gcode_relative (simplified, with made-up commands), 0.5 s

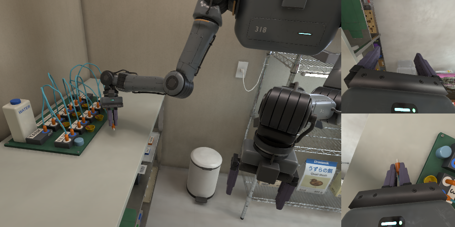R 188 -615 66, 41 27 -87, 70 -71 11, 12. L 535 -30 226, 0 0 -100, 0 100 0, 94. Base. Camera 905 -124 590, -84 -25 -48, -32 95 6

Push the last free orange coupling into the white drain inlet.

T1 G91 G1 X-116.5 Y-55.4 Z56.2 A-30.8 B11.9 C6.6 S0.0
